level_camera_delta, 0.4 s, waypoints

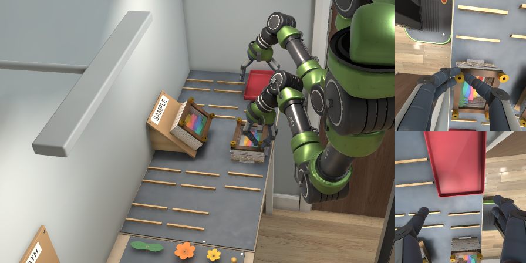R 150 1026 1526, 0 100 -1, 97 0 -23, 120, tips 0 -69 145, 12 68 147, -12 67 147. L 119 1040 1190, 0 100 0, -97 0 23, 9, tips 0 16 145, 12 -8 146, -12 -13 146. Base. Camera 1128, -5 63 77, 100 8 0

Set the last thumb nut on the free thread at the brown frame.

R500500500500500500499t500501500i500500500m500500500 L501508499500500500491t500497499i500503499m500505498 B500500500
